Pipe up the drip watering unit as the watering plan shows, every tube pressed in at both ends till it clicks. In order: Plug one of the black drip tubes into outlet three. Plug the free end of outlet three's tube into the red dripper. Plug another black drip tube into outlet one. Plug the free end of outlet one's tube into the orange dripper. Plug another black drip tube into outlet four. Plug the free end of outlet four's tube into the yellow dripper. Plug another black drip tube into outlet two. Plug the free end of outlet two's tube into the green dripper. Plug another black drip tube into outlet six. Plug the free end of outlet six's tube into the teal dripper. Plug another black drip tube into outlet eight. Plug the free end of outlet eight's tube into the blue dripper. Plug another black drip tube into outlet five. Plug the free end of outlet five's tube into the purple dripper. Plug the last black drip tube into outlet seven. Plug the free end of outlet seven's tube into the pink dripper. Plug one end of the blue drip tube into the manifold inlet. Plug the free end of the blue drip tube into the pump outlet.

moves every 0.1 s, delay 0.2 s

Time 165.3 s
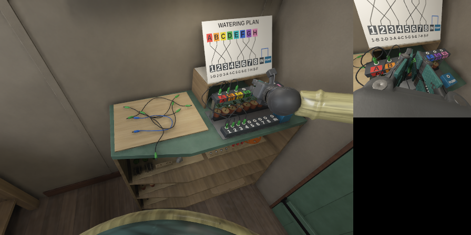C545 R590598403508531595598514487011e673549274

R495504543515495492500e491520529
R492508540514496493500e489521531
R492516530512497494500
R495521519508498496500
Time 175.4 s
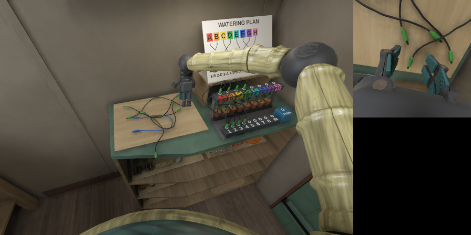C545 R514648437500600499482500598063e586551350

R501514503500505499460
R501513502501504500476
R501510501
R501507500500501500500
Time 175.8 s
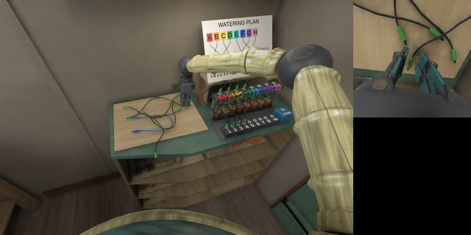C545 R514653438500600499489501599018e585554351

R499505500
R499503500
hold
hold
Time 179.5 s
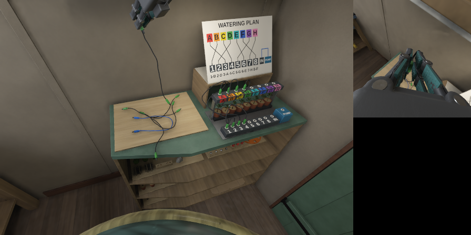C545 R471532398445559559572499569011e600478296

R499498499
hold
hold
hold
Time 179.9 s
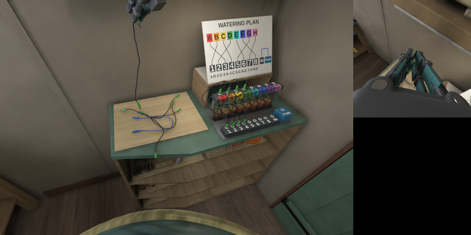C545 R470530397444558560573500568011e599477294

hold
hold
hold
hold
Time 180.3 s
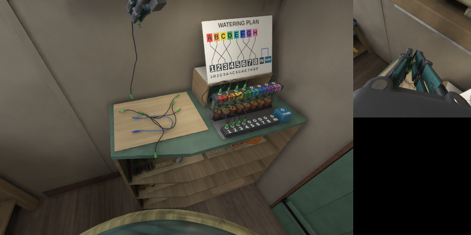C545 R470530397444558560573500568011e599477294

hold
hold
hold
hold
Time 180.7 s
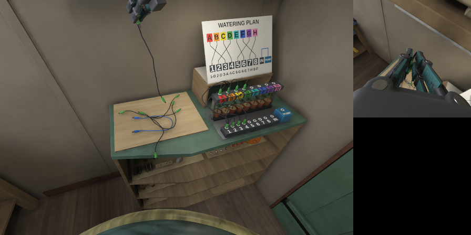C545 R470530397444558560573500568011e599477294

hold
hold
hold
hold
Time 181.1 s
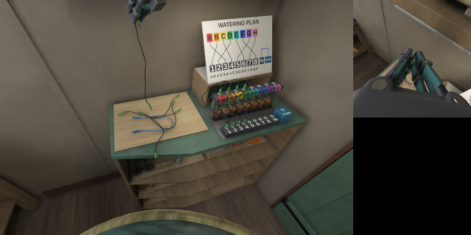C545 R470530397444558560573500568011e599477294

hold
hold
hold
hold
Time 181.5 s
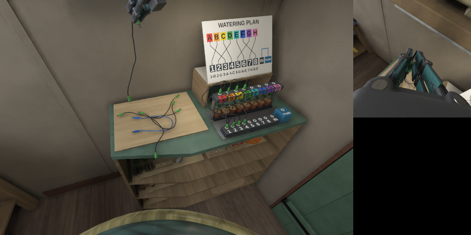C545 R470530397444558560573500568011e599477294

hold
hold
hold
hold
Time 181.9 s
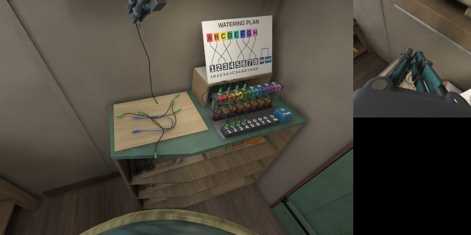C545 R470530397444558560573500568011e599477294

hold
hold
hold
hold
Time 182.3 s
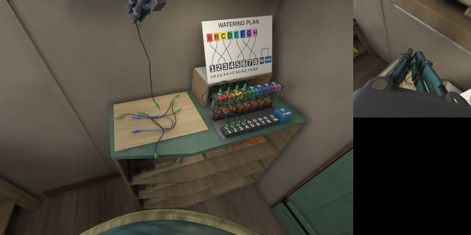C545 R470530397444558560573500568011e599477294

hold
hold
hold
hold
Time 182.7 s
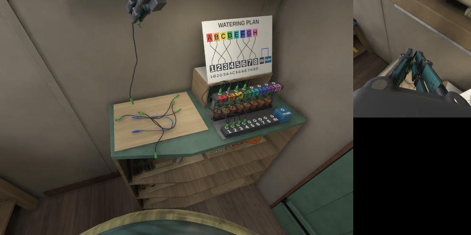C545 R470530397444558560573500568011e599477294

hold
hold
hold
hold
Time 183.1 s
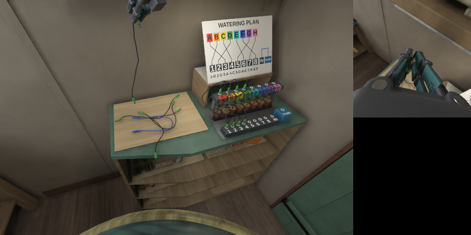C545 R470530397444558560573500568011e599477294

hold
hold
hold
hold
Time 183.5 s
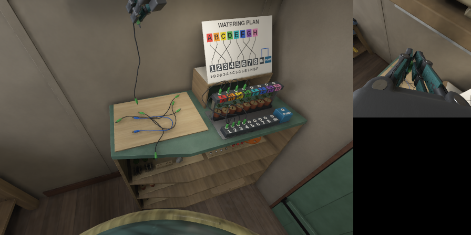C545 R470530397444558560573500568011e599477294

hold
hold
hold
hold
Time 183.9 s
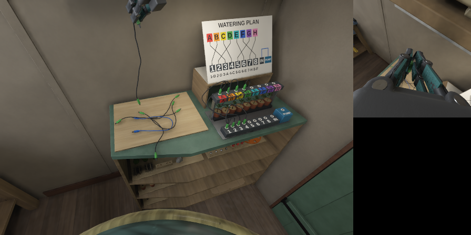C545 R470530397444558560573500568011e599477294

hold
hold
hold
hold
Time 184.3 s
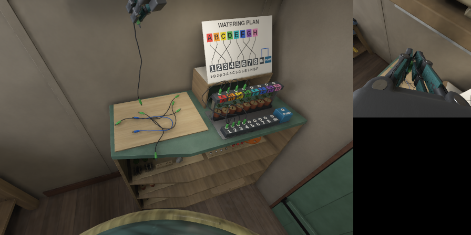C545 R470530397444558560573500568011e599477294

hold
hold
hold
hold
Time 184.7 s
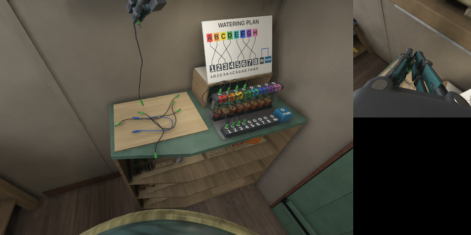C545 R470530397444558560573500568011e599477294

hold
hold
hold
hold
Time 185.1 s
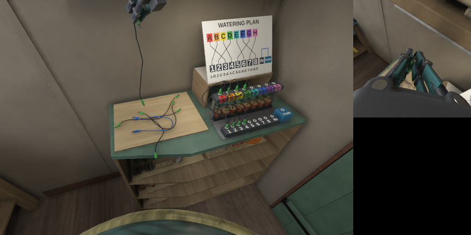C545 R470530397444558560573500568011e599477294

hold
hold
hold
hold
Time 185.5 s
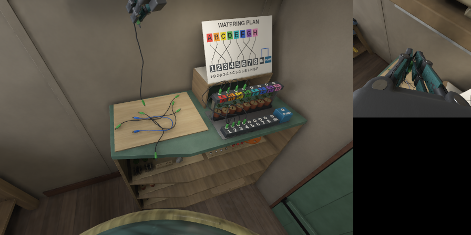C545 R470530397444558560573500568011e599477294

hold
hold
hold
hold
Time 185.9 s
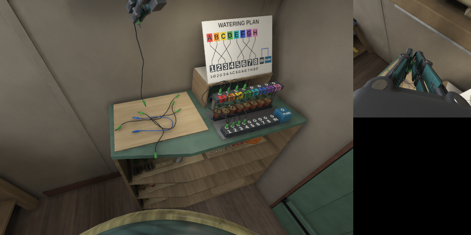C545 R470530397444558560573500568011e599477294

hold
hold
hold
hold
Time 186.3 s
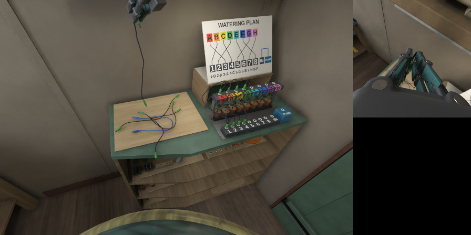C545 R470530397444558560573500568011e599477294

hold
hold
hold
hold
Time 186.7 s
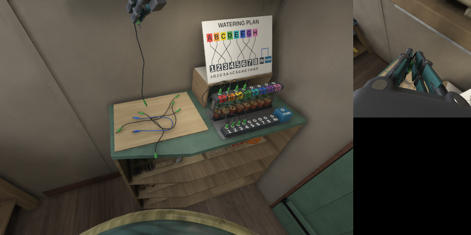C545 R470530397444558560573500568011e599477294

hold
hold
hold
hold
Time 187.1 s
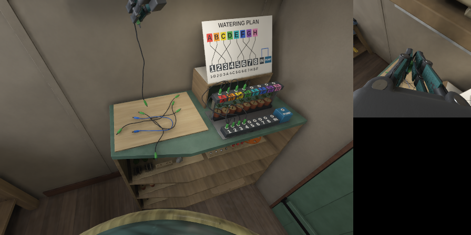C545 R470530397444558560573500568011e599477294

hold
hold
hold
hold
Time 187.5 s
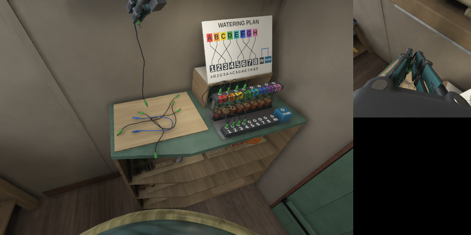C545 R470530397444558560573500568011e599477294

hold
hold
R513509499
R527519499
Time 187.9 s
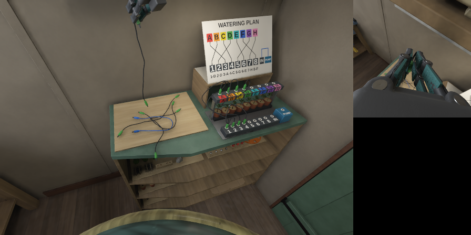C545 R470530397444558560573500568011e599477294

R539526499
R544529498
R545531498e532511488
R545531498e531511488
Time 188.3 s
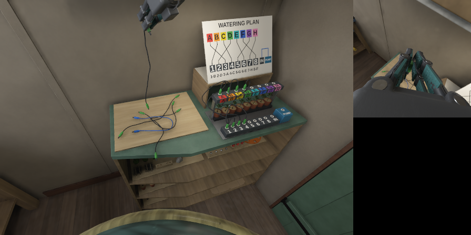C545 R483539396444557560573500568011e611481291

R545531498e533515490
R546531498e534518491
R546531498e536521491
R546529499e537524491
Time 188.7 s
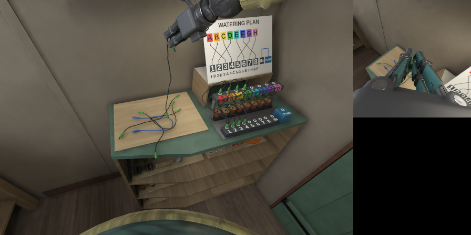C545 R505554395444557560573500568011e625486286

R547528499e539529490
R548526500e541533489
R550525500e541536487
R549524499500501500500e539535484
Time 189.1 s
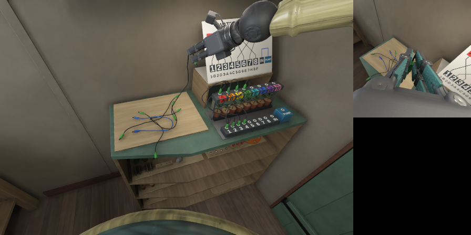C545 R526566395444557560573500568011e642499281

R547526497502503501500
R544527495503504501500
R535525492504505501500e515507478
R527521491504505501500e519517482
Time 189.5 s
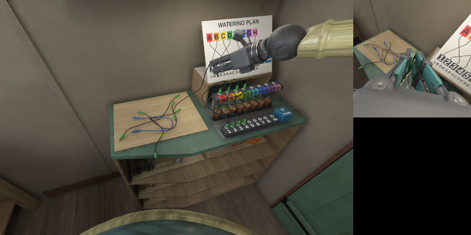C545 R547578393445555563575500566011e657511273

R522519491504505501500e528538486
R526522491505506502500e536558485
R533527490506507503500
R536530489507508504500e534567473
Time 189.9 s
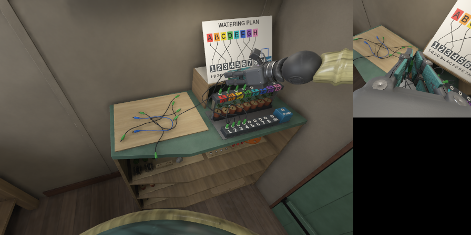C545 R557586390449550570579497561011e669526265

R535532490508509504500e527561472
R533532492509509503500e521555473
R532533495509510503500e516550476
R532534497509510504500e511545480
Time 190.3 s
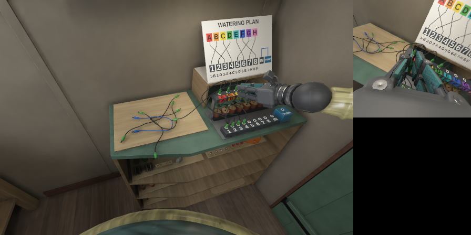C545 R574601385457538582587496548011e680553254

R530534499509510504500e508539484
R527533500509510503500e505534489
R526533502510510503500e502526496
R527533504510511504500e500518503
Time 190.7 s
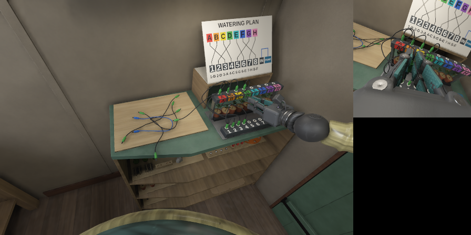C545 R587616384468525591594496534011e684570246

R527533507510511504500e499516509
R523531512509510504500e498517516
R519526517508509503500e496516523
R513521521507507502500
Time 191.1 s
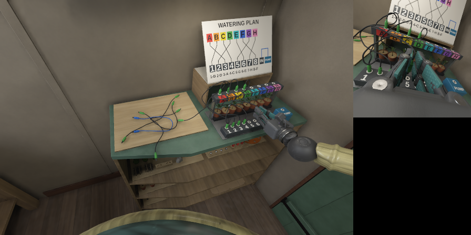C545 R598629387480511597598497520011e684577250

R509515522505506502500
R505509517503504502500
R503506510502503501500
R502502504
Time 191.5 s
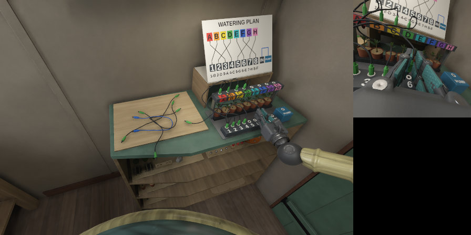C545 R604637396490501599599500510011e682582259

R500501501
hold
hold
R499499500
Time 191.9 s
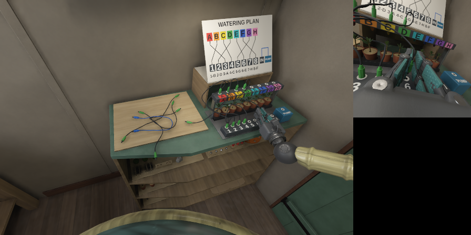C545 R604638397491500600600500509011e681582261

hold
hold
R499499500
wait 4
R500505500
R500510500
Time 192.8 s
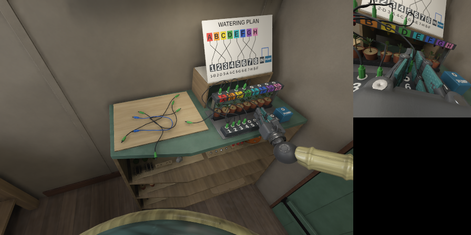C545 R604638397491500600600500509011e681582261

R500510500
R500507501
R500505500500500499500
R500505500
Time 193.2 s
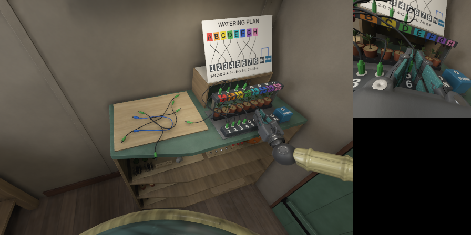C545 R604641398491500600600500509011e681584263

R500506500
R499508500
R499508500
R499509500
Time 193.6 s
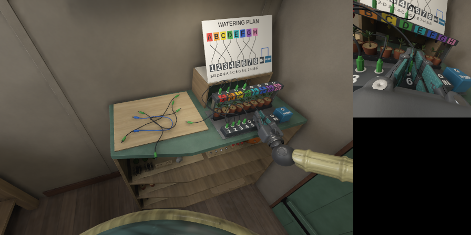C545 R605643398491500600600499509011e681584263

R499510501
R499510501
hold
hold
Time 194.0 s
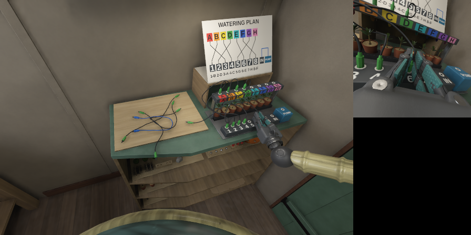C545 R605645398491499600600499508011e680585264

R499502500
R498499500
R498498499
hold
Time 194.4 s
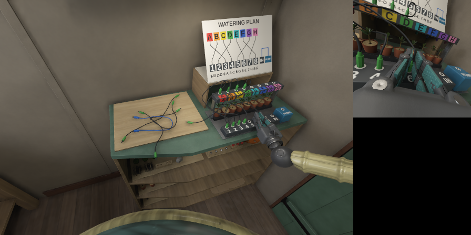C545 R605644397492500600600499508011e680585263

hold
R498499499500500500510
hold
hold
hold
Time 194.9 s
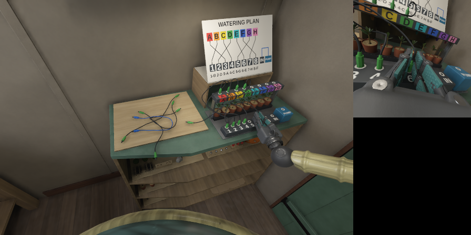C545 R604645397492500600600499508021e680585264

hold
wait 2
R500498485498503504500
R500496471495507507500
R493492469493510509500
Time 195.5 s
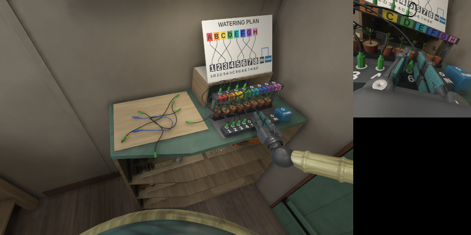C545 R605644393495502600600504505021e681584261

R482490476491511510500
R476491483490512511500
R473491486491512511500
R471490487491512511500
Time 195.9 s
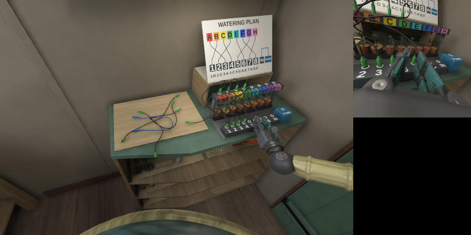C545 R597640383510516598597518487021e681582261

R471490489491512511500
R470490490490513511500
R469490491490513511500e484498540
R469490490491512511500e482497540
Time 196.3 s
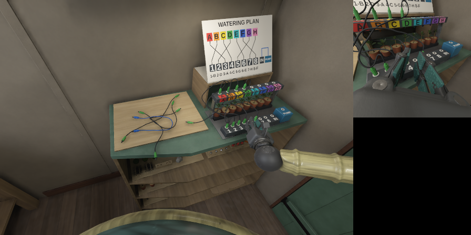C545 R587637378522530593591530470021e676580275

R470490490491512511500e479495541
R470490490491513511500
R469489490490513511500
R469490491490512511500
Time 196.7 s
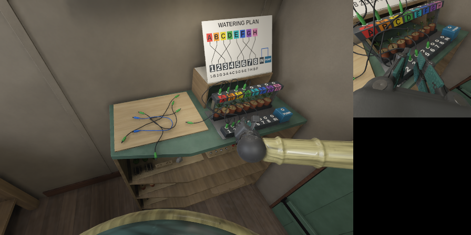C545 R573633373532549581575539447021e668579292

R470491493491512511503
R470493495491512511500
R470494498490512511506
R471496502490513512500
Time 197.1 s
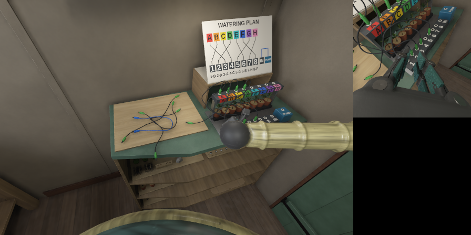C545 R562629370536563569560541432024e658578307

R473498506491513512505
R474501510491512511500
R475503513491511511506
R476504517491512511500
